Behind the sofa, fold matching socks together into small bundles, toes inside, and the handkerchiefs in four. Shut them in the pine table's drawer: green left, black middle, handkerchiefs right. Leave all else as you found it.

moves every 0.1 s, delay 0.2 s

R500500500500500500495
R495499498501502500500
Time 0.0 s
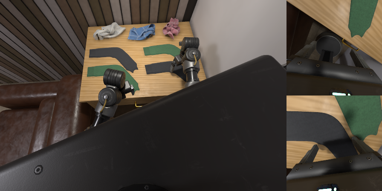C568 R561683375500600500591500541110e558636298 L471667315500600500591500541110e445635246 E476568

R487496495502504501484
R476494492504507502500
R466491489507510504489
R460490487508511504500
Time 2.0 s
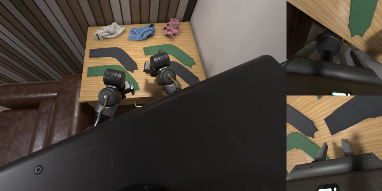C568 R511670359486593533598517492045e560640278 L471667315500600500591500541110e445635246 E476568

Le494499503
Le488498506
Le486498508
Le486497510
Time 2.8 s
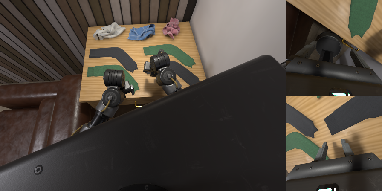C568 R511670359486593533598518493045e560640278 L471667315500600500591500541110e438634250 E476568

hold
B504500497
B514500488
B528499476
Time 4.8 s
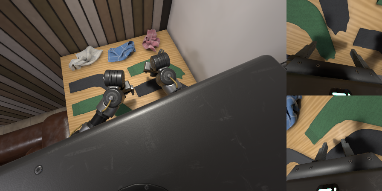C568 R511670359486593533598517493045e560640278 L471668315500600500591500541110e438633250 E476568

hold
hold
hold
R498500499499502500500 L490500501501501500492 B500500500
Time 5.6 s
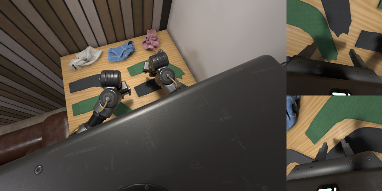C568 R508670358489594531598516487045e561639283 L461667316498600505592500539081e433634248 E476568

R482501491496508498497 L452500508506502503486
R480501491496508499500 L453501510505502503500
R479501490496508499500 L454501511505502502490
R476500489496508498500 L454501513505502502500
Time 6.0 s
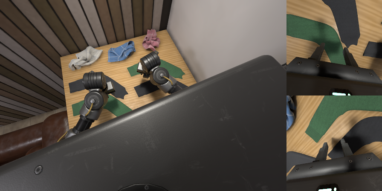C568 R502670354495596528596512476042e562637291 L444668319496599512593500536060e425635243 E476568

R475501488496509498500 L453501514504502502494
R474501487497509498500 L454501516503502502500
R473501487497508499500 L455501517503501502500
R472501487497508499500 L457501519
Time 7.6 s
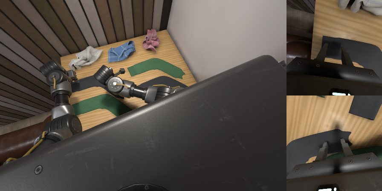C568 R460682335511598514581499441042e525629298 L388682346493598519595500532041e424624266 E476568

R500500500
hold
R500501499 L500501499
R500504497 L501503497
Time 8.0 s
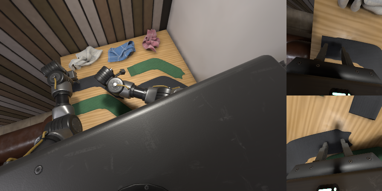C568 R461682335510598514581500441042e526630298 L388682346493598520595500532041e424624266 E476568

R499506495 L500505495
R498506493 L500506494
R498505495 L500506495
R500505498 L500505498
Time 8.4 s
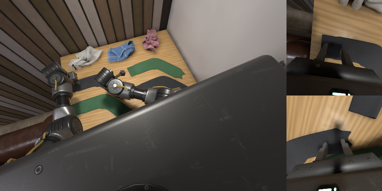C568 R460684333510598514581500441042e525630297 L388684345493598520595500532041e425625264 E476568

R501504500 L500503500
R501503500 L500502501
R500503500 L500503501
R500503500 L500503501
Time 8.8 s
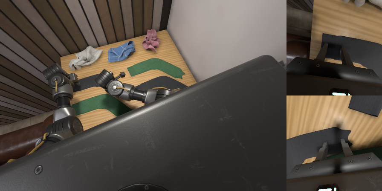C568 R460686333510598514581500441042e525630296 L388685344493598519595500532041e425625264 E476568

R500503500 L500503500
R501503500 L500502500
R501504500 L500502500
hold
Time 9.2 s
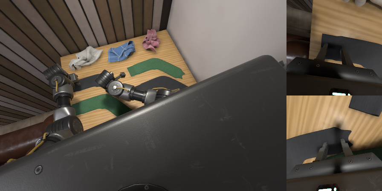C568 R460686333510598514581500441042e525630296 L388686345493598520595500532041e425625265 E476568

hold
L500502501
R501503500 L500503501
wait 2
R500503500500500500491 L499503501500500500492
hold
R501503500500500499490 L500503500
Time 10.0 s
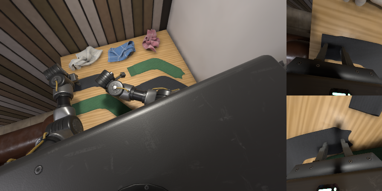C568 R460686333510598514581500441042e525630296 L388687345493598520595500532041e425625265 E476568

R501504501 L500503500
R500503501500500500504
hold
R501503501500500500494 L500503500500500500495
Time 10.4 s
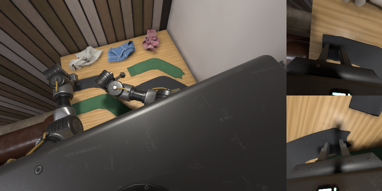C568 R460686333510598515581501441036e525630296 L388687345493598520595500532033e425625265 E476568

R501503500499500499490
R501504500499500499490 L499504500
R501503500500500500495
R501503501500500500504
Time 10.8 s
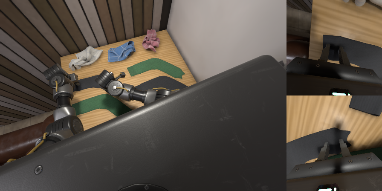C568 R460686333510599514581500441026e524630296 L388687345493598520595500532029e425625265 E476568

R501504501 L500503500
R501504501500500499490 L500503500499500500493
R501503501500500499490 L499504500
R501503501500500499494
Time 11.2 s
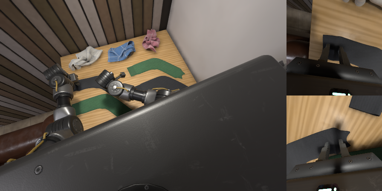C568 R460686333510599514581500441028e525630296 L388687345493598520595500532029e425625265 E476568

R501503500500500500504
R501504500500500500495 L499503500500500500494
hold
hold
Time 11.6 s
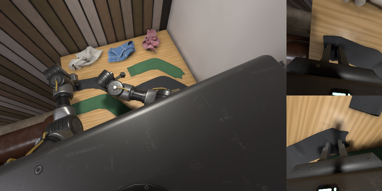C568 R460686333510599514581501441024e525630296 L388687345493598520595500532016e425625265 E476568

R501503500 L500504500
R501503500500500499493 L500504500500500500494
hold
R501504501
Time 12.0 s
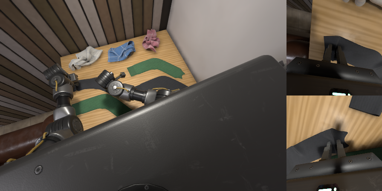C568 R460686333510598514581501441011e525630296 L388687345493598520595500532011e425625265 E476568

L499503500
R501503500500500499497 L499503500499500500496
R501503500500500499497 L499504500
L499504500500500500503
R501504500
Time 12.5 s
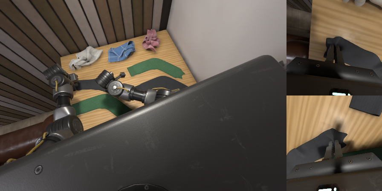C568 R460686333510598515581500441006e525630296 L388687345493598520595500532005e425625265 E476568

R501504500499501500495 L500503500500500500495
hold
hold
L499504500
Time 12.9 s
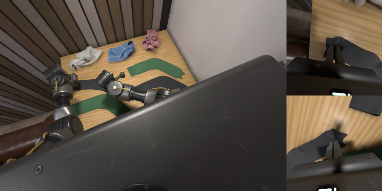C568 R460686333510599514580501441003e524630296 L388687345494598520595500532004e425625265 E476568

hold
L499503500
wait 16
R503495501503499499500 L501495499501499501500
R504485502505499499500 L502485498503499502500
R507472503509500499500 L505472497506500502500
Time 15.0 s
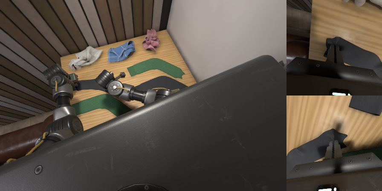C568 R460686333510598514580501441003e525630296 L388686345494598520595500532003e425625265 E476568

R512464504511499499500 L510464496507500503500
R519463506512498500500 L517462496508499503500
R524466510511497500500 L522465498509497502500
R528471514509495500500 L527471500509496501500
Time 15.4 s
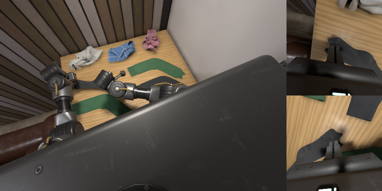C568 R463675334510596528581508443003e534628307 L391675343490596528595500533003e427630257 E476568

R531474517508494499500 L531475501508495500500
R533479519507493499500 L534480501508493500500
R535482519506493498500 L535483502507493499500
R536487519505492498500 L537487502506493498500
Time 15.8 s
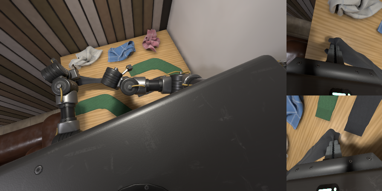C568 R476662341507591542586515451003e548625319 L404662343486591539592497540003e428633250 E476568

R537490519505492497500 L538491502505493498500
R538494519505493497500 L540495501504493497500
R539496518505493497500 L540497500503493496500
R540498517504493497500 L541498500503494496500
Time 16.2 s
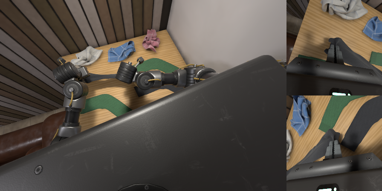C568 R489658347505588548591516461003e564622324 L418658344484588544588492547003e423633249 E476568

R541499516504494496500 L541498500503494496500
R540499516504494496500 L542498500503494495500
R540498516504494496500 L542499499502494495500
R541499516503494495500 L543500499502494494500
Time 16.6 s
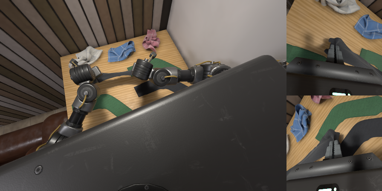C568 R507657355505584554595513472003e581618324 L436657344485587547582484555003e421631252 E476568

R540499515502494495500 L541499499502494494500
R501500499500500500500 L496499500500501501500
hold
hold
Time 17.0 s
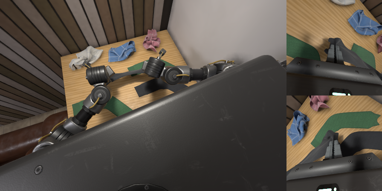C568 R514657357505583556596511475003e588616323 L451657343488587548577478560003e423629256 E476568

hold
hold
R500500500
R496500499500500500500 L501500500
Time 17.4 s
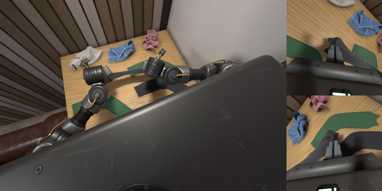C568 R514656358504583556596512475003e588616323 L444657344486587548580481557003e422630255 E476568

R494500498
R492500497
hold
hold
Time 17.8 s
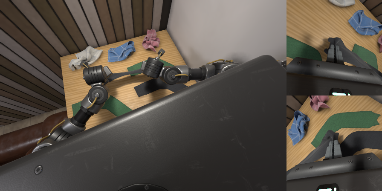C568 R512656357504583556596512475003e585616324 L444657343486587548580481557003e421630254 E476568

hold
hold
hold
hold
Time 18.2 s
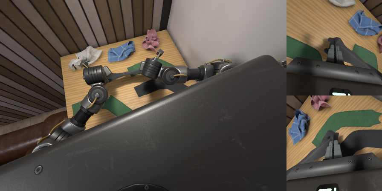C568 R511656356504583556596512475003e585617324 L444657343486587548580481557003e421630254 E476568

hold
hold
Re500503497
Re501509488
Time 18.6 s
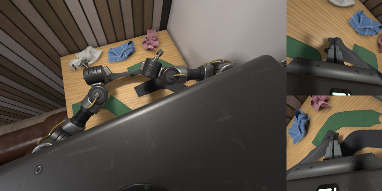C568 R511656356504583556596512475003e585617324 L444657343486587548580481557003e421630254 E476568

Re500514480
Re498516477
Re496517477
Re494516476
